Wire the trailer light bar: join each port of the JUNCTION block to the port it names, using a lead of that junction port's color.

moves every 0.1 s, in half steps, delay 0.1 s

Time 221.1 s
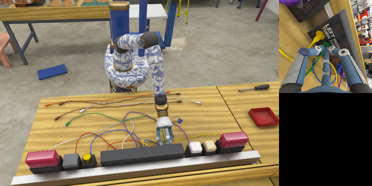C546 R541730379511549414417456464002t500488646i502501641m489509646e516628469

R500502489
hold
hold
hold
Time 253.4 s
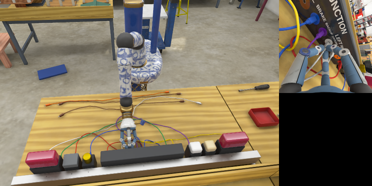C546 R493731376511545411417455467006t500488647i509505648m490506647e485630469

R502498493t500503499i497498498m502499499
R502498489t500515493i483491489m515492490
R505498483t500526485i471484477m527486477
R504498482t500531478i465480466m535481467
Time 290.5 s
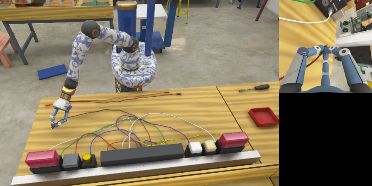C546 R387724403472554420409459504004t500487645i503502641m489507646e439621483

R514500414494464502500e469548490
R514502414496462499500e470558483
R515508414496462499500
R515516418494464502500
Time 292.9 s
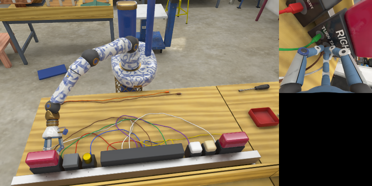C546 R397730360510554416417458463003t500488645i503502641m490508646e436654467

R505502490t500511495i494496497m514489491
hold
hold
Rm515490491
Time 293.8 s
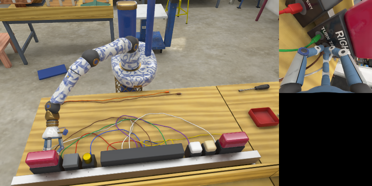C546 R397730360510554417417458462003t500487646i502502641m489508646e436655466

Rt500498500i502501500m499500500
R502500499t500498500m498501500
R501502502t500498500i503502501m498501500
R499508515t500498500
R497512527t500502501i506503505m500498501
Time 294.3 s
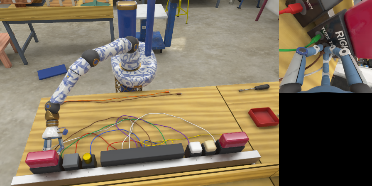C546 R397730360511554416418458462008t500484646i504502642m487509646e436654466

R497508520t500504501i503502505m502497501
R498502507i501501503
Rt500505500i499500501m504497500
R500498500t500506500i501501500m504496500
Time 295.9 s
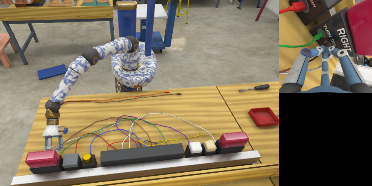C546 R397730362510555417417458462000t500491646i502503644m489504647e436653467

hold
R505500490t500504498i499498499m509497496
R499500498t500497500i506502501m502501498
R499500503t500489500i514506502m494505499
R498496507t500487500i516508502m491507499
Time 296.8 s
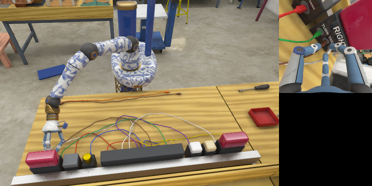C546 R395725368508552415416457466028t500478647i518511646m481511646e435646470

R487486581485530499500
R486496586485530499500
R484502585485532501500
R484504585487532500500
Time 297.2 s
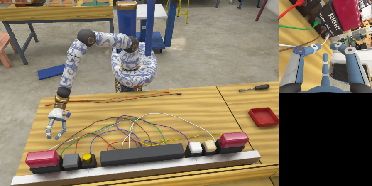C546 R392721386488542410411455491028t500478646i519511647m481511646e432632481

R485504586488534502500
R481504588491534503500
R481504588494534502500
R481502588496536501500
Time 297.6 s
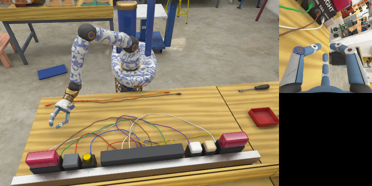C546 R387722405464535413413454517028t500478646i519511647m481511646e433626485

R483502587500536500500
R482502585502536499500
R479502584503536497500
R479500582506536494500
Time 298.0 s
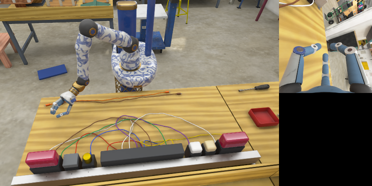C546 R383722426442535426421454540028t500478646i519511647m481511646e435622487

R482500579507536491500
R481500577509534490500
R478502574510534488500
R475504573510534486500
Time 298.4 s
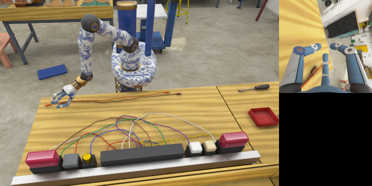C546 R378723444428544446430455556028t500478646i519511647m481511646e438616490

R471512566507532485500
R465522557507530485500
R462532535506524487500
R466534512505516492500
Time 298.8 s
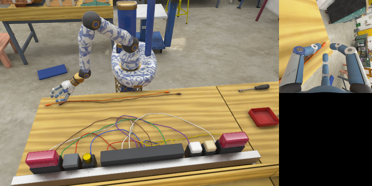C546 R371727459423555466440459569028t500478646i519511647m481511646e440613492

R479522501
hold
R500500500
hold
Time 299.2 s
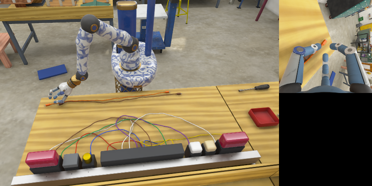C546 R368731459423557471442459571028t500478646i519511647m481511646e438617490

hold
hold
R481508494
R462518490
R455526489
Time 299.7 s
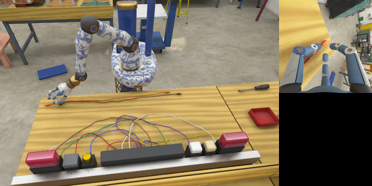C546 R365732459423557471442459571028t500478646i519511647m481511646e437618489

R460528489t500502500i498498500m501499500
R471526491t500508500i493496500m506497500
R485522495t500511500i490494500m509495500
R495516498t500505500i496498500m507496500
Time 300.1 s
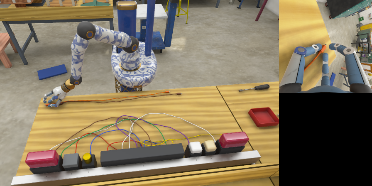C546 R357739456423557471442459571016t500485647i514508647m485509646e431626488

R498510501t500503498i495497497m504497498
R498508501t500505497i493496495m506495496
R500510500
R500510500499500498500t500504499i495497498
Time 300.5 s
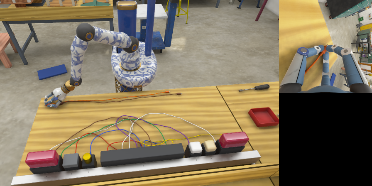C546 R357740456423557471442459571007t500488645i508505644m489509645e430627487

Rm504493497
Rm503492497
Rt500502499
R499496503
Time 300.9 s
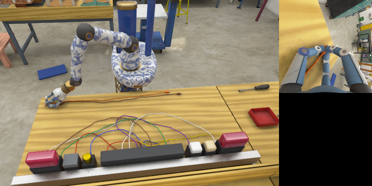C546 R357740456424557470442460571005t500489645i505503643m489510645e430627487

R499482503
R500464500
R502454499
R500468500
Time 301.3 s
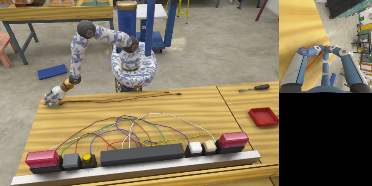C546 R357734456424558471442459571005t500487645i505503643m488508645e433622489

R500488500
R500498500
hold
R502496499t500505498i499499499m505492497
R515482495t500510495i494496495m510489493
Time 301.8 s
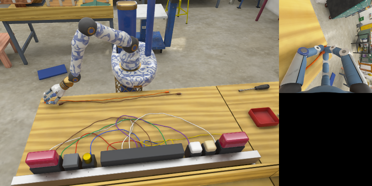C546 R357732456424558471442459571005t500487645i505503642m488508645e434621490

R536466487i493496495m512489492
R561470469t500511495m512489492
R580482450i496498498
R587492441500500500500m512488492
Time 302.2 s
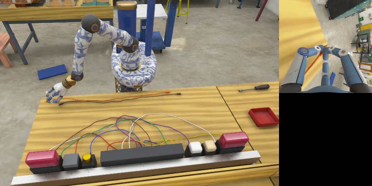C546 R364727453424558471442459571002t500488645i502501640m488507645e440616488

R589496440500498500500
R586498443497494503500
R583500447495486508500
R578500451492478513500
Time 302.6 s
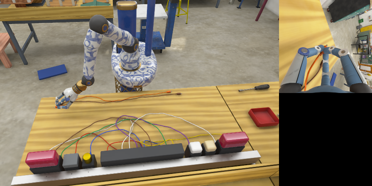C546 R383726440424556468441459570002t500488646i502501640m488507645e452613481

R575498454491472516500
R575500454489468517500
R577502453488466515500
R577500453488466513500
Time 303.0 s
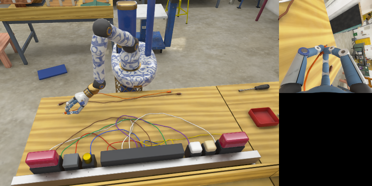C546 R400725429426545450433457560002t500488646i502501640m488507645e456616475

R576498451490466512500
R580500450491464510500i496497498m511487492
R581500447490462508500
R580498445493462505500
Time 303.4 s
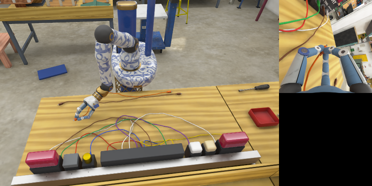C546 R418724417439535429423454544002t500488646i501501641m488507645e458621469

R580496445496462501500
R582496445500462500500
R581496443502462499500
R581496443506462500500
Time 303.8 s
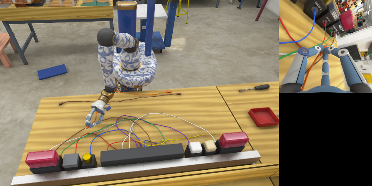C546 R437724405461531413414454523002t500487646i501500641m488507646e462623467

R580496444510462498500
R577498442512462498500
R574502441515464499500
R570508441517464500500
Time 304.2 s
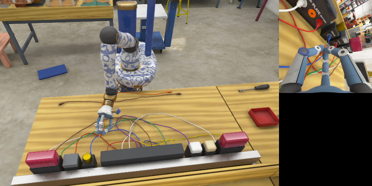C546 R458724390490538408411455491002t500487646i501500641m488507646e466620467

R564514441518466502500
R551520447513474502500
R538522459509484501500
R522514477504492501500m511487492
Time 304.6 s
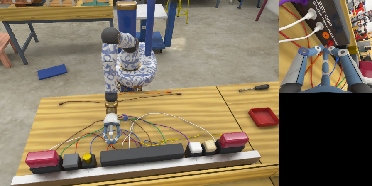C546 R470727379508547412416456469002t500487646i501500641m488507646e467622465

Rt500512494i495497497m515491491
Rt500509496i499500500m511494495
hold
Rm510493494
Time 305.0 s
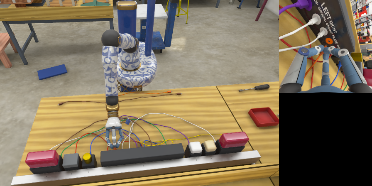C546 R473729377511549413417457465002t500488646i501501641m489508646e467624464

hold
hold
R503498484502502499500
R505498473504504501500
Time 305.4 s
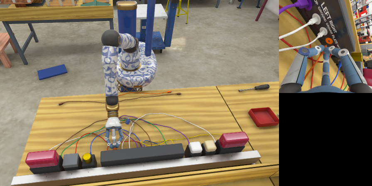C546 R473729377511549413417457465002t500488646i502501642m489509646e467624464

R504500477
R503498486
R502498489
R502500489
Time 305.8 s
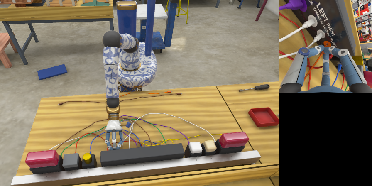C546 R474729372509550414416457466002t500488646i502501642m489509646e469624463

R500500489
R500500489t500509496i497498499m511491494
R503502490t500510495i496497497m513490492
R503502490t500512494i495496496m514489491
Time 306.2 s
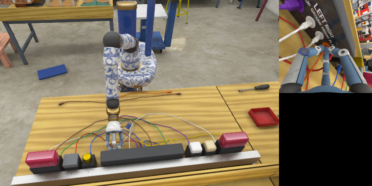C546 R474729370509551414416457466002t500488646i501501641m489509646e469625463

Ri494496496m515489491
hold
hold
R501500497t500506497i497498498m508495496
R500500500t500499500i500500499m501500500
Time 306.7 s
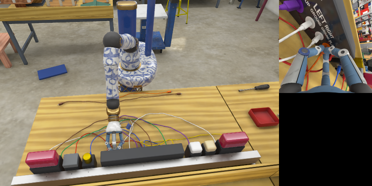C546 R474729370509551414416457466002t500488646i501501641m489508646e469625462

Ri501500500m499500500
Rt500498500i502501500m499500500
Rt500498500i502501501m498501500
R499502503t500497500i503502501m498501500
R495508517500498500500t500497500m497501500
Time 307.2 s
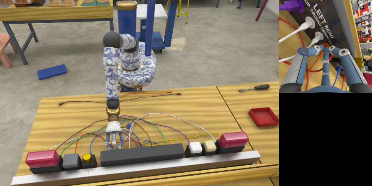C546 R474729370509550414416457466006t500486646i502502641m487509646e469625462

R493512528500496500500t500502500i506503505m501497500
R495508521t500504501i503502505m502496501
R498502507
Rt500505500i498498501m503497500
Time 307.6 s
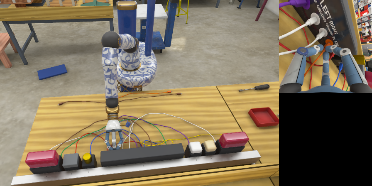C546 R473731374511550414417457464009t500486646i508505646m488508646e467625463

Rt500506500i501500500m505497500
Rt500506500i502501500m505497500
R499498498t500502499i498499499m502499499
R501498496t500513492i483490490m516490489
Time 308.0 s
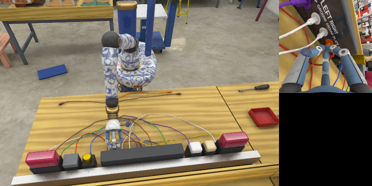C546 R473731374511550414417457464004t500490648i508505647m490506648e467625463

R501498491t500524484i470483477m529483476
R503498486t500531478i465480467m535479466
R504498482t500525483i471483474m531482473
R504496477t500521487i477486481m527485479
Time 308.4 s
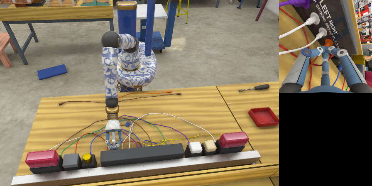C546 R473731373511551414417457464000t500493646i502502644m492504646e467625463

R506498475t500517490i481489486m523488484
Rt500513493i486491490m518491489
Rt500509496i491493494m513494493
Rt500505498i496496498m508497497
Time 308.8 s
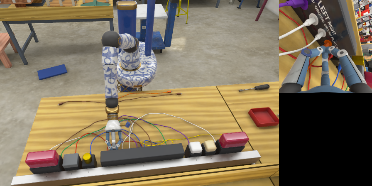C546 R473730373510551415417457464000t500493646i502503645m492504646e467625463

hold
Rm508497496
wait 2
R506500481
hold
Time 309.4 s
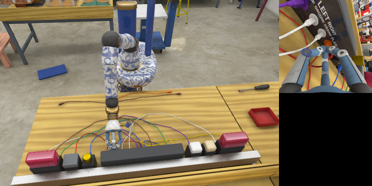C546 R473730372511551415417457464000t500493646i503504646m491504646e467625463

R505500479
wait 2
R505500479
R505498479
hold
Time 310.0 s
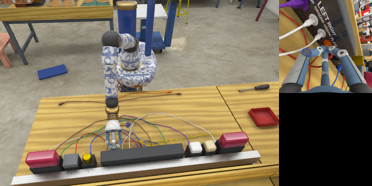C546 R473730372511551415417457464000t500492646i503504646m491504646e467625463

hold
hold
R502500489t500504498i496496497m507498497
R501500497t500496499i504501499m500502498
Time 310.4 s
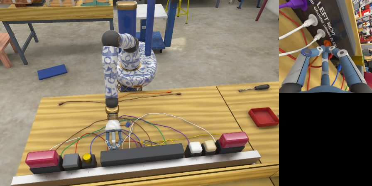C546 R473729372511551415417457464000t500492646i503504646m491504646e467624463

R501502502t500489500i513506500m493506500
R500498506t500486501i515507501m490507501
R497478520t500489501m491506501
R493458534
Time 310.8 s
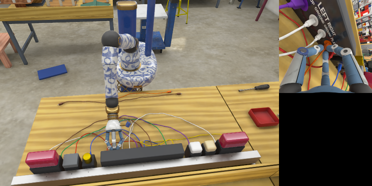C546 R473729373511550414417457464020t500481647i514509646m485509646e467622465

R493450558
R491448574
R490456578
R491468569
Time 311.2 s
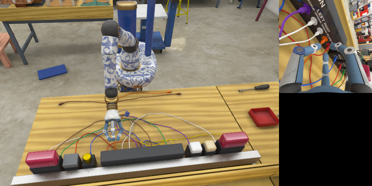C546 R472719385511550414417457465028t500478647i519511647m481511646e467613473

R496484542
R498496513
hold
hold
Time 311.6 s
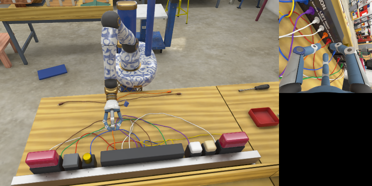C546 R471715394511550414417457465028t500478647i519511647m481511646e467607480

hold
B497504500
B492510500
B487516500
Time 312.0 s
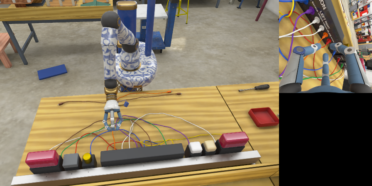C546 R471715394511550414417457464028t500478647i519511647m481511646e467607480

B482522501
B478528501
B475532500
B473534500
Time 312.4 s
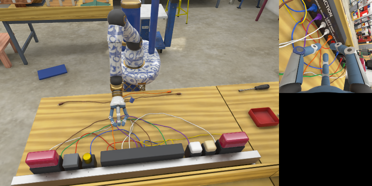C546 R480715403511550414417457464028t500478647i519511647m481511646e476607488

B472534501
B473534501
B474533501
R500500500 B477529500
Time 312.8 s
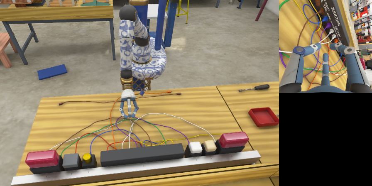C546 R494715417511550414417457464028t500478647i519511647m481511646e489607502

B480525500
B485519500
B490513501
B495506501
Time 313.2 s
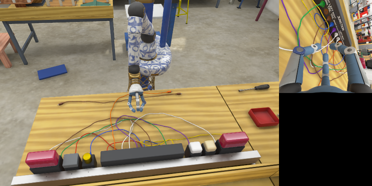C546 R505714428511550414417457464028t500478647i519511647m481511646e500607513

hold
hold
hold
hold
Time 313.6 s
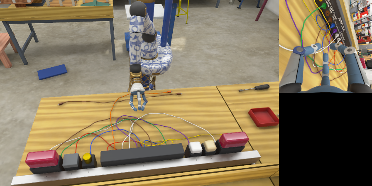C546 R505715429511550414417457464028t500478647i519511647m481511646e501607514

hold
R513504525500496500500
R524508549500492500500
R525506552501482502500
